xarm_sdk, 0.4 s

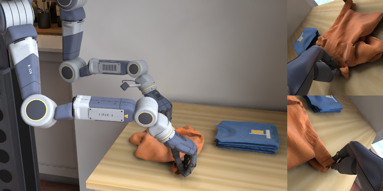R 596 -198 25, 0 0 -100, 91 42 0, 0, tips 13 45 125, 24 52 126, 3 45 124, -12 47 122, -28 49 110. L 453 89 18, 1 0 -100, -89 46 -1, 0, tips 15 -38 125, 22 -51 126, 4 -53 124, -13 -47 121, -27 -48 109. Base. Camera 781 -1324 707, -24 90 -36, 97 26 -1
right.set_servo_cartesian([596.0, -198.4, 25.5, 179.9, 0.3, 114.7])
right.set_gripper_position(0)
right.move_thumb(13.4, 44.8, 124.7)
right.move_index(23.7, 52.1, 126.3)
right.move_middle(2.8, 44.9, 124.4)
right.move_ring(-12.4, 46.8, 122.0)
right.move_little(-28.0, 49.5, 109.6)
left.set_servo_cartesian([453.1, 89.3, 18.0, -179.5, 0.0, -117.6])
left.set_gripper_position(0)
left.move_thumb(14.7, -37.8, 125.0)
left.move_index(21.6, -51.4, 126.0)
left.move_middle(3.6, -52.8, 124.2)
left.move_ring(-12.8, -47.4, 121.2)
left.move_little(-27.0, -48.5, 108.7)
base.move(0.0, 0.0, 0.0)

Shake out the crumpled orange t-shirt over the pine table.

right.set_servo_cartesian([593.8, -198.5, 29.7, 180.0, 0.3, 114.7])
right.move_thumb(19.1, 75.8, 109.1)
right.move_index(18.5, 32.0, 117.2)
right.move_middle(5.3, 39.0, 120.8)
right.move_little(-27.9, 49.4, 109.6)
left.set_servo_cartesian([452.8, 92.1, 19.2, -180.0, -0.4, -119.1])
left.move_thumb(18.6, -70.7, 109.8)
left.move_index(18.5, -32.0, 117.1)
left.move_middle(4.4, -46.4, 121.5)
left.move_ring(-12.8, -47.3, 121.2)
left.move_little(-27.1, -48.5, 108.7)
